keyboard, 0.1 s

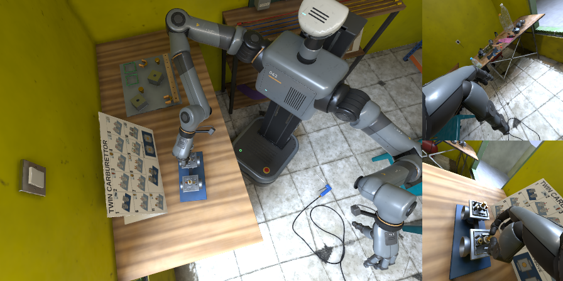R -134 945 317, -1 100 0, -48 0 -88, 0, tips 16 36 108, 25 54 110, 6 45 64, -14 42 57. L 460 826 -20, -1 100 0, -16 0 99, 96, tips 17 13 122, 29 -106 123, 6 -107 125, -18 -107 121. Base. Camera 1064, -3 92 39, 100 3 0

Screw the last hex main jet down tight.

R> e4
